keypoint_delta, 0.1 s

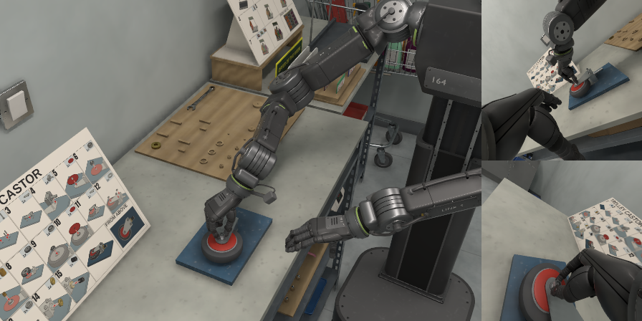R -46 865 846, 0 100 0, -90 0 -44, 2, tips 13 28 105, 14 48 106, 6 37 58, -8 34 53, -18 34 48. L 152 822 761, -29 96 3, 95 29 -11, 81, tips 13 10 103, 18 -89 104, 3 -90 105, -11 -90 102, -24 -88 86. Base. Camera 938, 0 61 79, 100 0 0

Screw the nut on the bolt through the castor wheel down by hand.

R500500500496500498505500502t503509496i501492497m500500500l500500500 L500500500 B500500500
